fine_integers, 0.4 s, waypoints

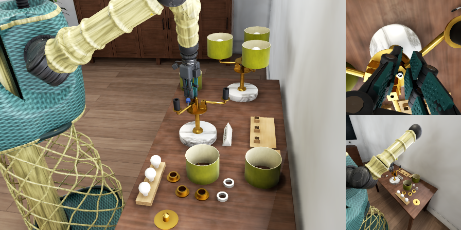R 626 -218 223, 0 0 -100, 94 35 0, 16. Base. Camera 0 -1370 937, 35 77 -53, 89 -46 -7
62574,-21828,22252,17847,25853,-67,1565,0,0,0

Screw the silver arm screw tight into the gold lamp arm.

61408,-22973,22129,5551,30946,59,1566,26,0,8
